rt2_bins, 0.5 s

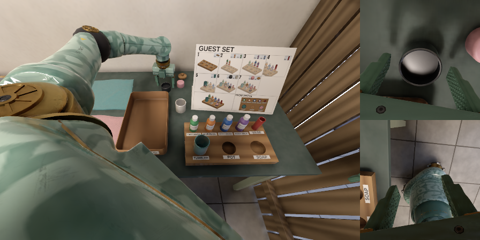R 448 -262 1009, -2 0 -100, -47 -88 1, 59. L 517 512 859, 0 0 -100, 54 -84 0, 79. Base. Head 42 55. Camera 124 49 1351, 43 39 -82, 67 -74 0

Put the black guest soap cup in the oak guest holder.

0 128 128 128 128 128 128 117 128 128 124 128 128 128 83 128 128 128 128 128
